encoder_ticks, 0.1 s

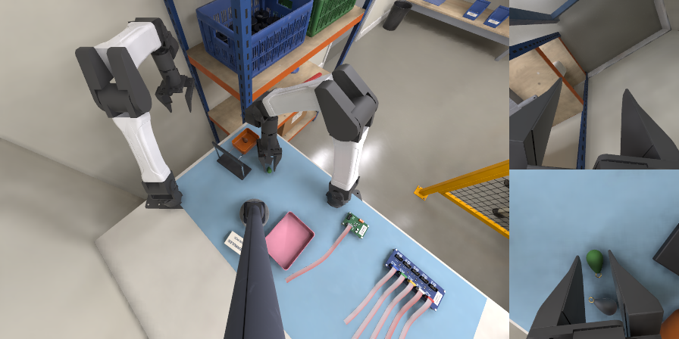R joints 48 24 106 66 74 42, 172 -59 20, -40 -3 -92, -7 100 0, 34. L joints 1 30 72 83 90 2, 397 295 101, -9 1 -100, -2 100 1, 75. Camera -100 0 620, 41 0 -91, 0 -100 0
2599,2324,3259,2804,2886,2522,34,2056,2387,2868,2996,3075,2071,75

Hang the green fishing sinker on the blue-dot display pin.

2599,2326,3264,2798,2886,2522,34,2056,2387,2868,2996,3075,2071,75
